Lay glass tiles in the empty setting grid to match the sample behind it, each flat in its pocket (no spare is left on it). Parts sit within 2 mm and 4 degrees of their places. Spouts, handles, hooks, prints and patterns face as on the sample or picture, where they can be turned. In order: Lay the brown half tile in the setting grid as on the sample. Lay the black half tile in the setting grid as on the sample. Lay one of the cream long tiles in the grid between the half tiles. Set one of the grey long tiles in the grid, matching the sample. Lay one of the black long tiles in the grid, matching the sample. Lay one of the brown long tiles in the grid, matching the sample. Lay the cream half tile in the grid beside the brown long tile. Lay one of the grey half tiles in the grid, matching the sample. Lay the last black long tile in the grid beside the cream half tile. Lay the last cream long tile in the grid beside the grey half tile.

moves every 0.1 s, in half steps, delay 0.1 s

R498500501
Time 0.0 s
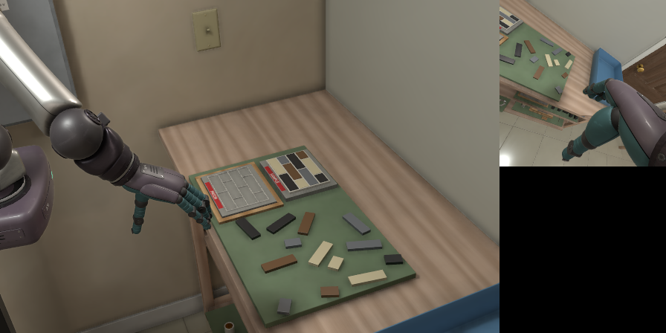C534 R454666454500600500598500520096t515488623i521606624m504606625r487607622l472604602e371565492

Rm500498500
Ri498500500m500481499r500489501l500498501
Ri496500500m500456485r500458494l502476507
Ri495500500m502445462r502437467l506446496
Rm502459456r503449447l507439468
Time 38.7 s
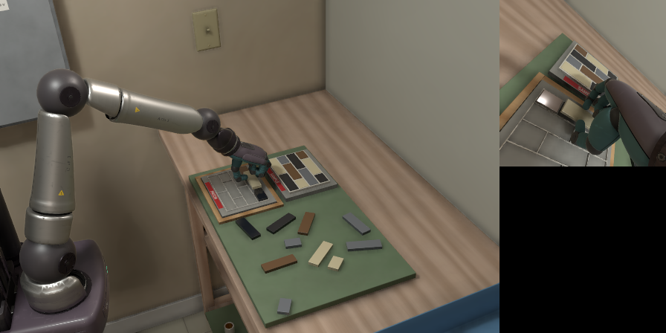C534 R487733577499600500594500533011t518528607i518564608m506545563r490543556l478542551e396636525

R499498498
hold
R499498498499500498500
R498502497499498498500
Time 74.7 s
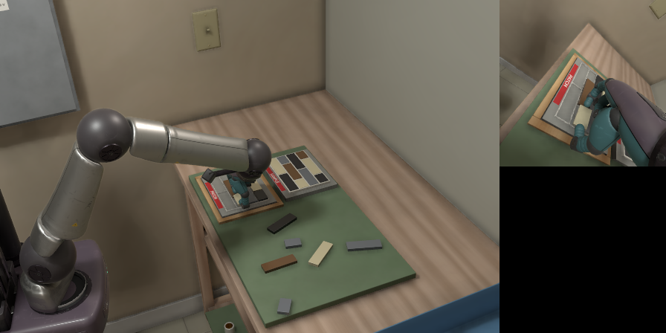C534 R478733556501600506467494594021t516522607i517570608m507545563r490543556l478542551e423641489

R499500503490496519500
R499500503490498519500
R499502503491498517500
R499500503495498512500
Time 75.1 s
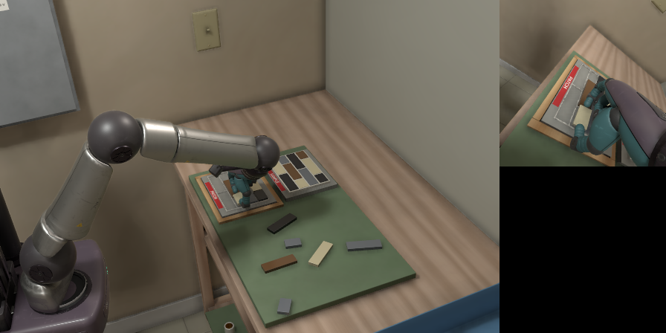C534 R478733557490599501466496594021t516522607i517570608m507545563r490543556l478542551e428644491

R501502502
R498502501
R499504498
R499504498
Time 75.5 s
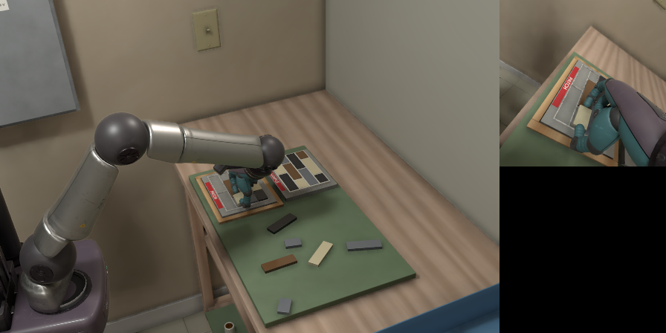C534 R478734557487599500465496594021t516522607i517570608m507545563r490543556l478542551e430645492

R499506498
R498506497
hold
R498504497
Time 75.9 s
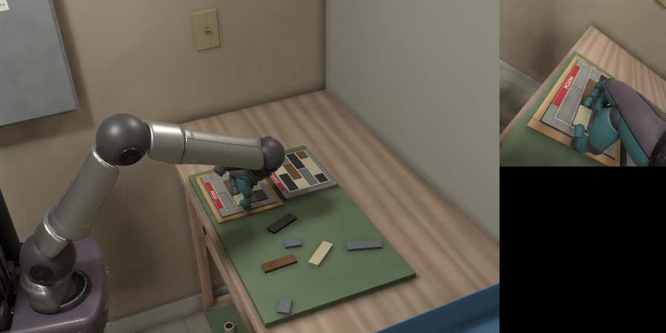C534 R478735557487599500465495594021t516522607i517570608m507545563r490543556l478542551e430646492

hold
R499502498
hold
hold
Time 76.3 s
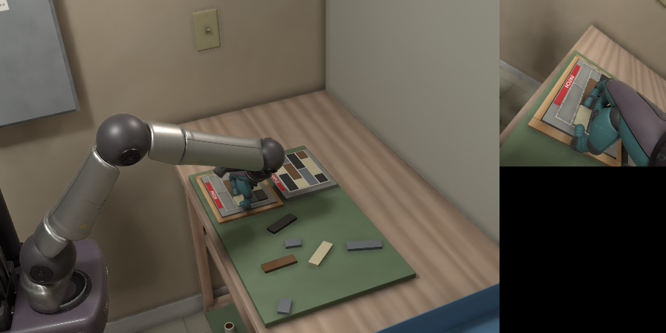C534 R478735557487599500465495594021t516522607i517570608m507545563r490543556l478542551e431646492

hold
Rt500503499i501496499
R497496499t500501500i500499500
R499494498t500498500i500502500
R500490496499502498500t499497500i499503500
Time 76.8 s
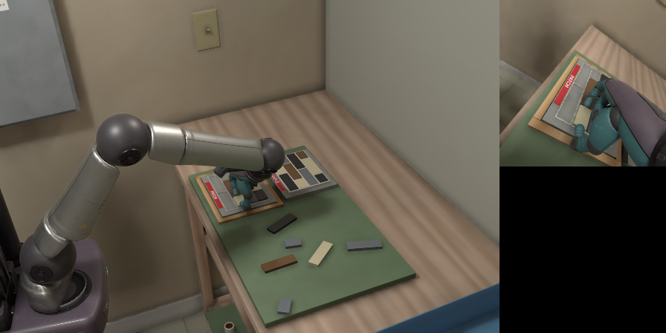C534 R478735557487599500465495594021t516522607i517570608m507545563r490543556l478542551e430646492

R507484487501504497500t500497500i500504500m500500501
R515478473500508496500t500500499i500502500m500499505r500500503l500499501
R533478452500510496500m500500506r500499504l501498505
R550480433501512493500m500500506r501496505l501497505
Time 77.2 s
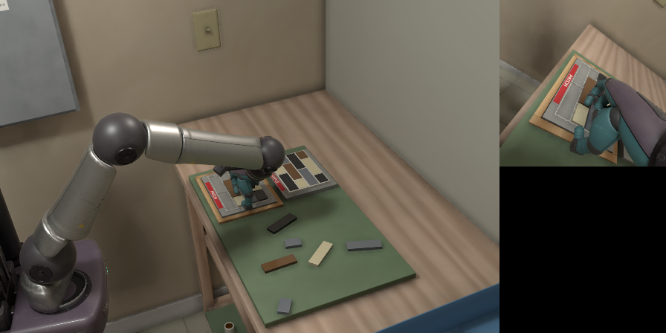C534 R479733555489599500467496594024t516520607i517573608m507545566r490543557l478541551e429645491

R566484413501514493500m500500505r500498506l501499506
R574488399500514491500m500499504r500500504
R581494391498514492500m500499504r500501503l500501503
R584498387498514492500r500500502l500500502
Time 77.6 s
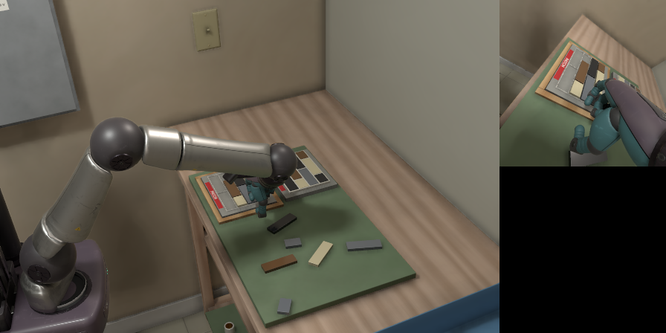C534 R490731541493600501474497597024t516520606i517573608m507544572r490541564l479539558e429645487

R582502393499514494500
R574506399500514491500r500499501
R561516416499514494500
R546524435498512492500
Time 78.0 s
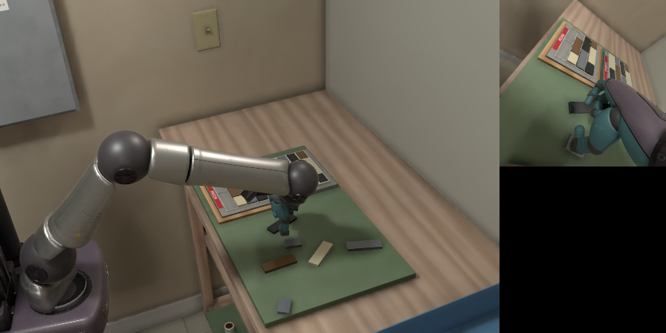C534 R503731525497600501482499598023t516520606i517573608m507544574r490540566l478539559e433649481

R531528457499510494500
R518528474
Re506504503
R502510495499502498500
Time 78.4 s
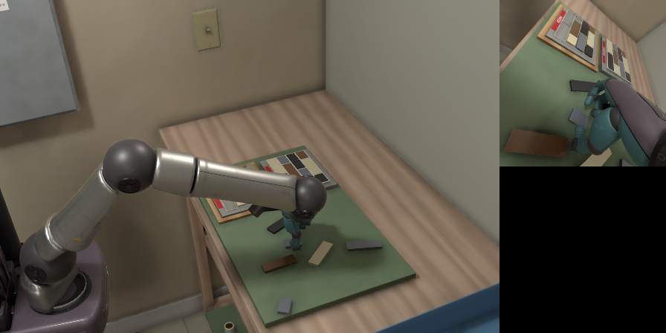C534 R509736518499600500487500599023t516520606i517573608m507544574r490540566l478539559e435651478

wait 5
R498498501
hold
R497498502
hold
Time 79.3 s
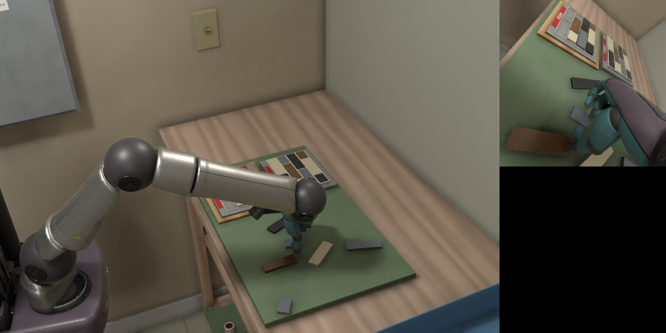C534 R509737517500600500488500599023t516520606i517573608m507544574r490540566l478539559e435651479

hold
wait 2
Rt500501500i500498499
Rt500504499i500496498m500500499r500500499l501500499
Rt500501500i500499499m499500500r500500501l501500500
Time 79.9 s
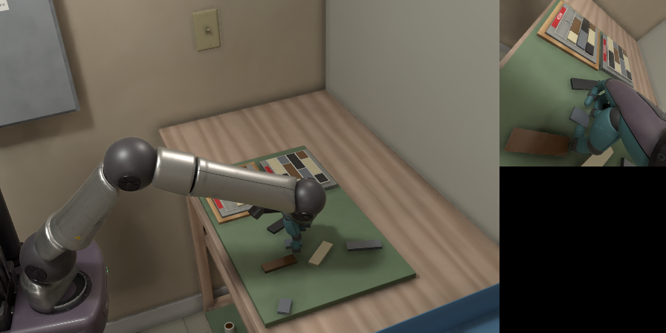C534 R509736518500600500488500599023t516520606i517573608m507544574r490540566l478539559e435651479

Rt500503500i500498500m500500499r500500499
Rt501503501i500498501m500500501r500500501l500500501
Rt500501500i500498500m500499500
Rt501502500i500498500m500500501
